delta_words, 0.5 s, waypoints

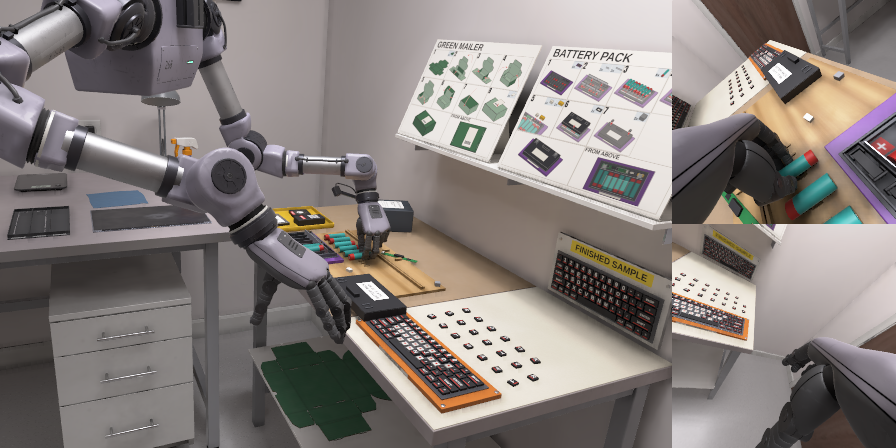R -29 378 696, 0 100 0, 100 0 -10, 96, tips 15 -12 123, 26 105 124, 5 106 125, -16 106 122, -40 102 103. L 111 563 1445, -6 99 14, -38 -15 91, 13, tips 15 -33 124, 22 -61 126, 5 -61 125, -11 -40 60, -27 -38 54. Base. Camera 593, 2 32 95, 100 -6 0

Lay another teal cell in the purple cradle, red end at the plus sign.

R right 0t500500500 L left 52 up 45 away 16 tipnear 7 cw 1 tipright 7 close 13t502489497i499506498m500506498r500499497l500499498 B500500500
